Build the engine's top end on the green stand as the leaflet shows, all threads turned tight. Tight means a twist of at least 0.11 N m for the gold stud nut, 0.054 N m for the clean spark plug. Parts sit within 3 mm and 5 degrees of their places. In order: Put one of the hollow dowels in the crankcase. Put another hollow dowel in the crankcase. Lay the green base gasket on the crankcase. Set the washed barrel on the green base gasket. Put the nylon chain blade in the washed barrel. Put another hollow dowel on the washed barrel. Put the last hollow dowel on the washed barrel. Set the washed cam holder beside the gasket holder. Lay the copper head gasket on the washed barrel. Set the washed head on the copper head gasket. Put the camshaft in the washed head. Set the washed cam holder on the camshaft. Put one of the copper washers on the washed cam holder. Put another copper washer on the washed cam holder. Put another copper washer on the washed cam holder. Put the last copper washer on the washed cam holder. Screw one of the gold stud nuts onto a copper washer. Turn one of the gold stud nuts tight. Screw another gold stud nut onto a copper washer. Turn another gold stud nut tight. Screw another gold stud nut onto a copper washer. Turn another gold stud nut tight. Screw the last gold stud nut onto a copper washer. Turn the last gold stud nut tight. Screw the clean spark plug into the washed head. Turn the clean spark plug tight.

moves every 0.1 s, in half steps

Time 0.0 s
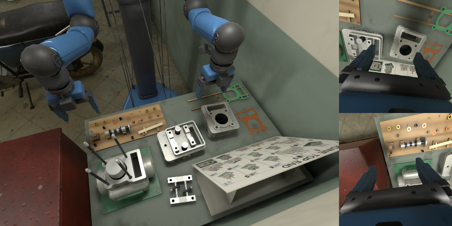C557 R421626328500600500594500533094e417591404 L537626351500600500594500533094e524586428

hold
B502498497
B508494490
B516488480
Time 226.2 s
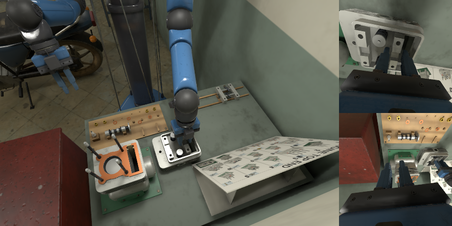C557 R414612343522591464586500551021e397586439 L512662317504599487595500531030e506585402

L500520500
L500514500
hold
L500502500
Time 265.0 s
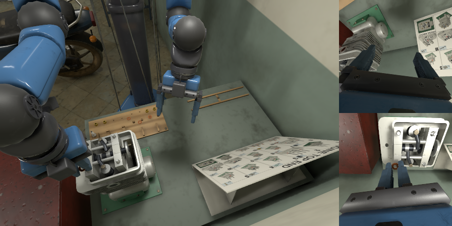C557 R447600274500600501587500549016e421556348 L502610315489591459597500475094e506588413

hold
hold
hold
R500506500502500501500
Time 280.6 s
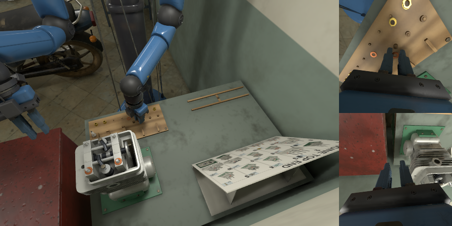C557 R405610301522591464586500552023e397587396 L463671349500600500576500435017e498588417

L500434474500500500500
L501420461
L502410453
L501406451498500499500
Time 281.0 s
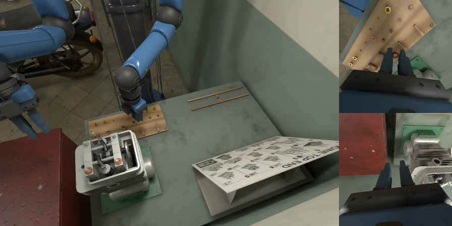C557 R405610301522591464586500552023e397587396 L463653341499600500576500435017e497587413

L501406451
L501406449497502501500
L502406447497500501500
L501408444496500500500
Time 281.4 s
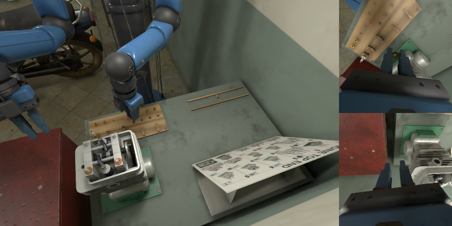C557 R405610301522591464586500552023e397587396 L463635331499600498576499435017e494585404

L503410441496500500500
L501412438496500500500
L500416431496500500500
L497422428
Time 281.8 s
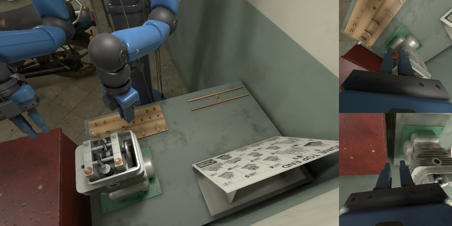C557 R405610301522591464586500552023e397587396 L464613315498600494576497435017e491579390

L490432423
L483446424504500500500
L481470440510500497500
L481488462508502497500
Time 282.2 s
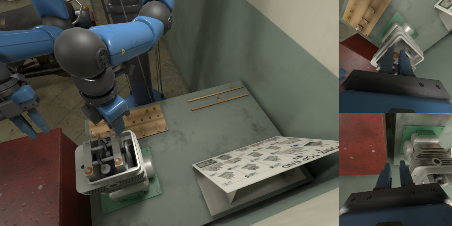C557 R405610301522591464586500552023e397587396 L461601300499600498576499435017e486567373

L489496485504502500500
L497498497
hold
hold
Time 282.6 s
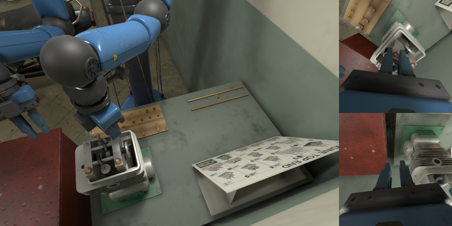C557 R405610301522591464586500552023e397587396 L460601297500600500575500434017e485564370

L501506503501500498500
L499514502
L500516500
L500516500
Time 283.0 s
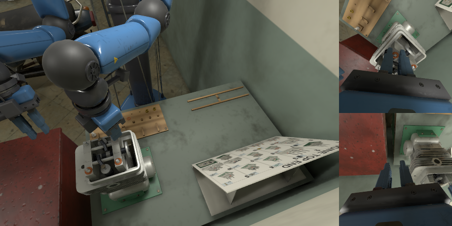C557 R405610301522591464586500552023e397587396 L460603298500600501575500434017e485564370

L502514501
L501512503
hold
hold
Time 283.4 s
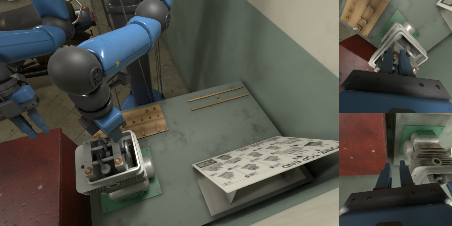C557 R405610301522591464586500552023e397587396 L460605298500600500575500434017e485565371

hold
L499500502500498500510
L500500500500498500506
hold
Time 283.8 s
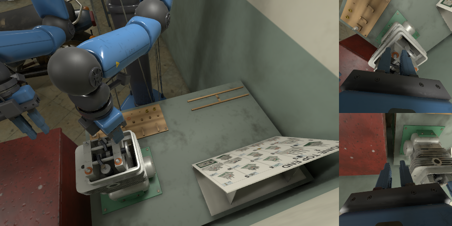C557 R405610301522591464586500552023e397587396 L460606298500600500576500435027e485565371

L500500500
hold
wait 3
L500486500
L501472503
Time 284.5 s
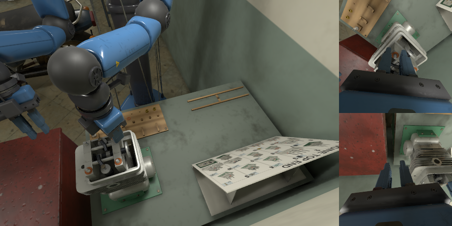C557 R405610301522591464586500552023e397587396 L460605298500600500576500435023e485564371

L499470513496500505500
L499480528490500509500
L501498550487498512500
L502516570487498512500
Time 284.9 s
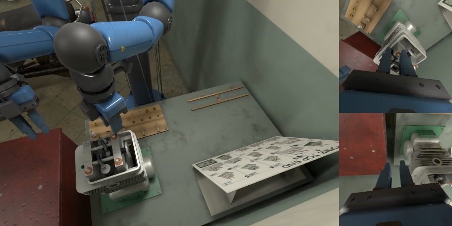C557 R405610301522591464586500552023e397587396 L460600302496600495576500435023e487571378

L498544575494502509500
L494568567503504503500
L493584555508504497500
L489592547512506492500
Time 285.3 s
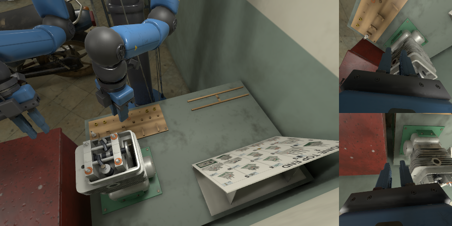C557 R405610301522591464586500552023e397587396 L459614319492599493575502434023e491580393

L487592542512504492500
L487590542509502493500
L487590547507502494500
L486588550504500495500
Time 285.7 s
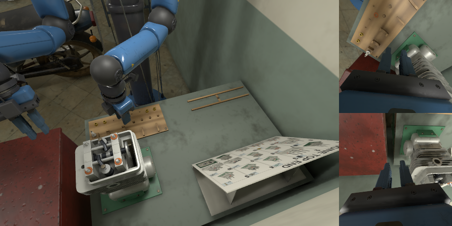C557 R405610301522591464586500552023e397587396 L456635328498600501574503432023e491583400

L486584555
L483580558498498499500
L480578561497496501500
L481576563497494503500
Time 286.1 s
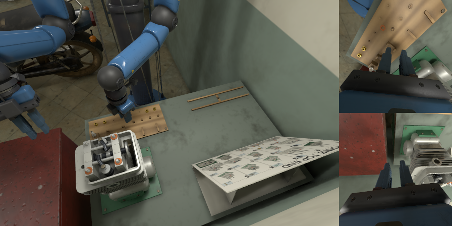C557 R405610301522591464586500552023e397587396 L452653341499600501575502434023e493586409

L482574560497496501500
L486570555498498499500
L490552541
L494534526501500498500
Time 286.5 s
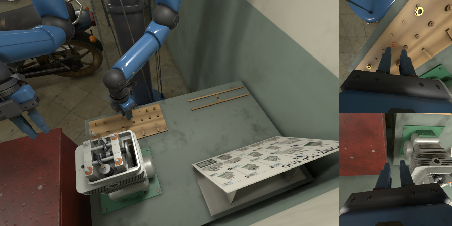C557 R405610301522591464586500552023e397587396 L448668353499600499576500435023e494587415

L497516512
hold
hold
L503508499
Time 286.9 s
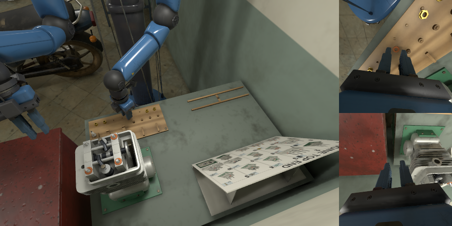C557 R405610301522591464586500552023e397587396 L448670354500600500576500435023e494587415

L503516499
L501520498
L500520500
L500518500
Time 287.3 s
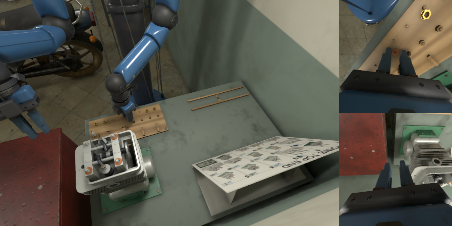C557 R405610301522591464586500552023e397587396 L448674354500600500576500435023e493587414

L500514500
hold
L500502500
hold
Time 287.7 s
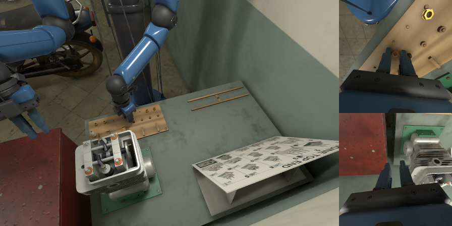C557 R405610301522591464586500552023e397587396 L448676354500600500576500435023e492587413

hold
L500502500500500500477
hold
hold
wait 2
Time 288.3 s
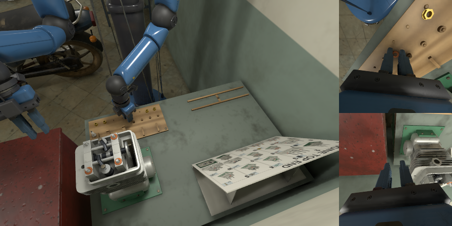C557 R405610301522591464586500552023e397587396 L448676354500600500576500435016e492587413

hold
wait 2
L500486500
L500470500
L499460493501500498500
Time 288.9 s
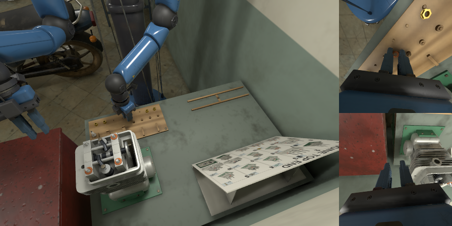C557 R405610301522591464586500552023e397587396 L448673354500600500576500435016e493587414

L496454483
L488444465502500496500
L484436448
L481430434500500500500
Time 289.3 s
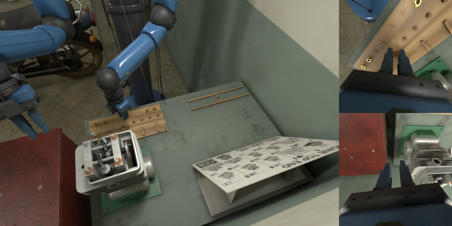C557 R405610301522591464586500552023e397587396 L446661347502600501576499435016e491586410

L479428429496500505500
L479424429495500507500
L484422433493502506500
L487416436
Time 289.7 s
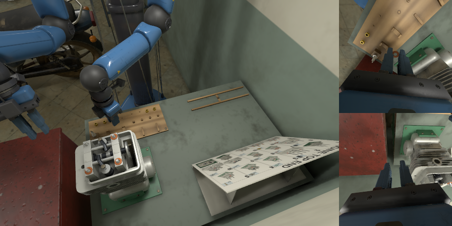C557 R405610301522591464586500552023e397587396 L442647333498600498576500435016e486582400

L488412443497500501500
L492408449499498502500
L495408453503498499500
L499408454505500498500
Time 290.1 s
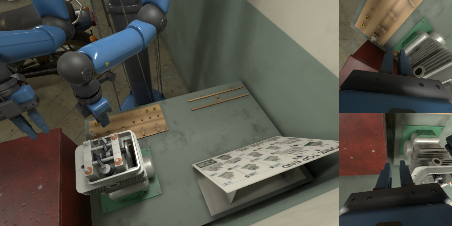C557 R405610301522591464586500552023e397587396 L440624319497600497576500435016e482576390

L502408453506498496500
L502412447506498496500
L502422436506500496500
L503444424
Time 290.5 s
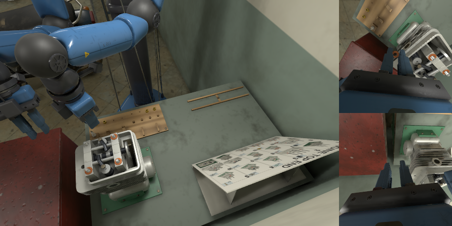C557 R405610301522591464586500552023e397587396 L441605307500600501577501436016e477565375

L503464417499502497500
L504484432496502498500
L503498456
L502502479497502501500
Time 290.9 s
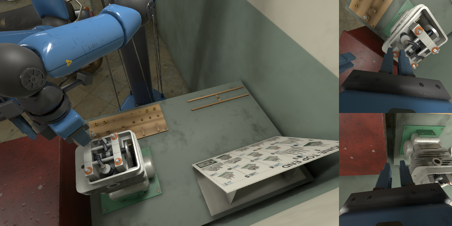C557 R405610301522591464586500552023e397587396 L442600293501600501576500435016e474553364

hold
hold
hold
L500508500499498502500
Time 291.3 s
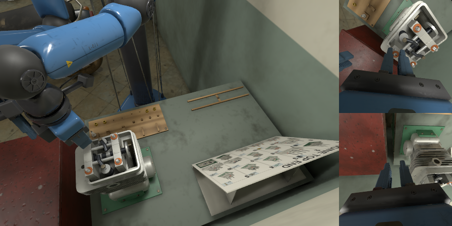C557 R405610301522591464586500552023e397587396 L442600291500600500575500434016e475552363

L502516501
L502516501
L501514503
L499514502
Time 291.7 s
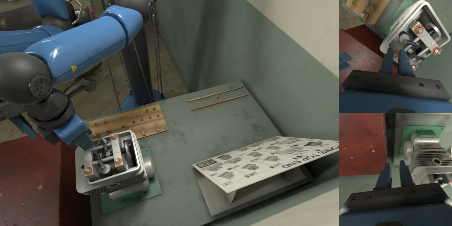C557 R405610301522591464586500552023e397587396 L442603291500600500576500435016e475553364

L499514502
hold
L500502500
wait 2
L500500500500500500510
L500500500500500500507
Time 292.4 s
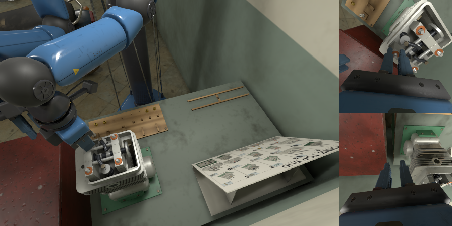C557 R405610301522591464586500552023e397587396 L442606291500600500576500435016e475553364

hold
hold
hold
hold
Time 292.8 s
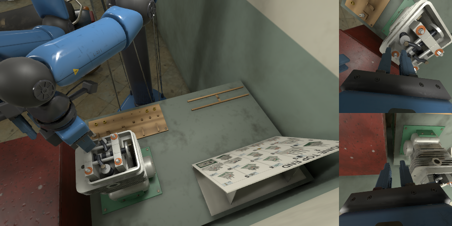C557 R405610301522591464586500552023e397587396 L442606291500600500576500435023e475553364

hold
hold
R501512509501494503497 L502484501
R500528522505488504500 L504470502
R502548538508482507500 L521468502498498499500
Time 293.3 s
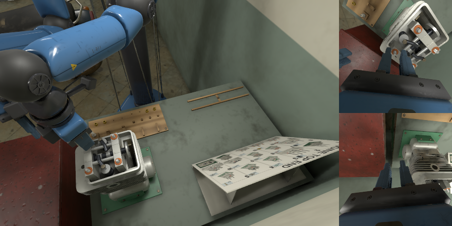C557 R405615304522592467582501557023e397588398 L443601291500600499576500435023e475553364

R503566551508476512500 L543472507496494500500
R504576560509472515500 L571480512495490502500
R505578562509470515500 L594486514496486505500
R505580562509470515500 L604496516493482506500
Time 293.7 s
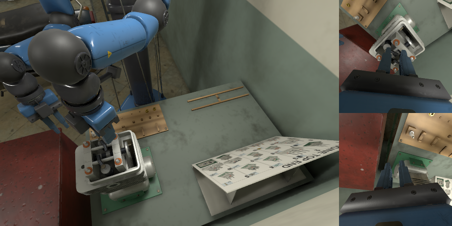C557 R406632317518596478567504574020e398589407 L460597294497600495582499442023e484562368

R505580562511470515500 L604506521490480509500
R506578561511470515500 L599518527485480509500
R507578561512470513500 L594528534479478509500
R509578562512470513500 L588534544475476509500
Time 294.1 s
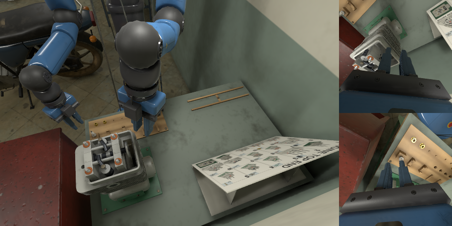C557 R407650331510599490548504588020e398589416 L482602301492598481590499457023e497575382

R512576561509470515500 L582534553475476509500
R515574558510470513500 L579532556475478509500
R518568552511472511500 L571528555477480510500
R513552538507480509500 L554522542484486508500
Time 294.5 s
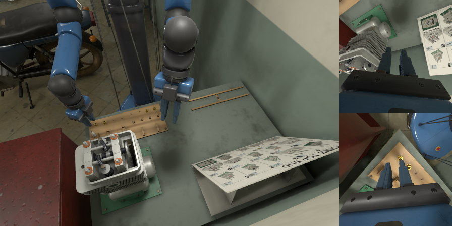C557 R410666343502600499527500596020e398589420 L498609313489592462596500472023e505586407

R508534523504488506500 L535514525491492505500
R504516510501494503500 L517508511497496501500
hold
hold
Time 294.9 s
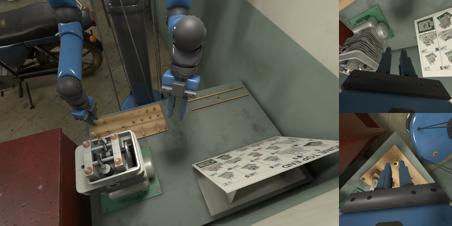C557 R411669345500600500523500597020e397589421 L501610315489590459597500475023e506588413

hold
R503508499500498500500
R503516499
R503520499500498500500
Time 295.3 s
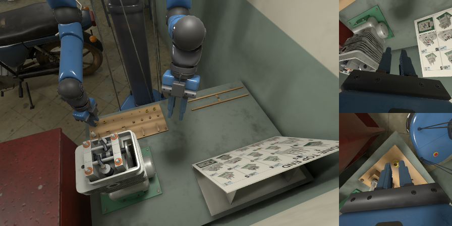C557 R411671345500600500522500597020e397589420 L501610316489591459597500475023e506588413

R500522500500498500500
R500520500
R500514500
R500506500
